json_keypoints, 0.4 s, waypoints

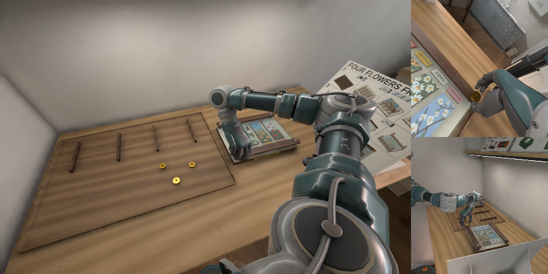R 346 -389 68, 0 1 -100, -100 7 0, 31, tips 16 24 124, 24 70 126, 6 70 125, -10 41 66, -21 40 59. Base. Head -38 46. Camera 116 -55 559, 55 -42 -72, -61 -79 0
{"arm": {"points": [346.0, -390.5, 188.0, 371.5, -391.0, 68.0, 320.5, -387.3, 68.0], "thumb": [15.5, 23.8, 124.3], "index": [24.0, 70.0, 125.6], "middle": [6.4, 69.8, 125.2], "ring": [-9.8, 40.5, 65.7], "little": [-21.0, 39.6, 59.0]}, "base": [0.0, 0.0, 0.000], "head": [-0.662, 0.804]}

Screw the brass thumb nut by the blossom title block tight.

{"arm": {"points": [347.2, -390.4, 187.0, 366.3, -389.6, 66.8, 326.3, -392.2, 67.1], "thumb": [15.5, 26.1, 124.3], "index": [24.0, 61.7, 125.7], "middle": [6.4, 62.6, 125.3], "ring": [-9.8, 40.5, 65.5], "little": [-20.8, 39.6, 59.1]}, "base": [-0.1, -0.3, 0.000]}
